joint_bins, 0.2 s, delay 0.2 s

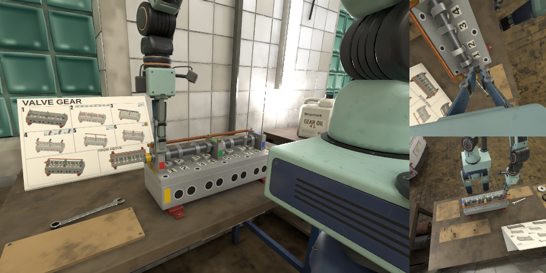R joints -59 28 -34 117 24 42 108, 397 217 999, 0 1 -100, -99 15 0, 12. Torso joints 439. Base. Camera -89 393 1159, 81 -52 -27, -53 -85 2

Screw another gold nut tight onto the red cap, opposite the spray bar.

127 128 128 129 129 127 133 51 128 128 128 128
